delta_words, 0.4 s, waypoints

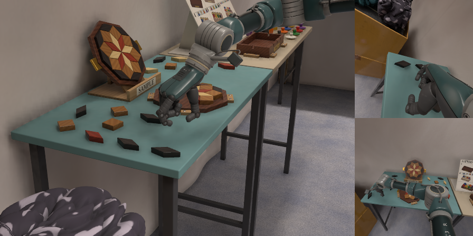R 7 445 1009, -2 100 -2, -83 -3 -56, 25, tips 16 19 107, 17 74 107, 7 44 74, -10 40 66, -22 39 59. Base. Camera 479, 0 39 92, 100 -1 0

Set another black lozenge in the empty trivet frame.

R left 31 down 16 near 90 tipaway 1 ccw 15 tipright 1 close 1t500500500i500500500m500500499r500500500l500500500
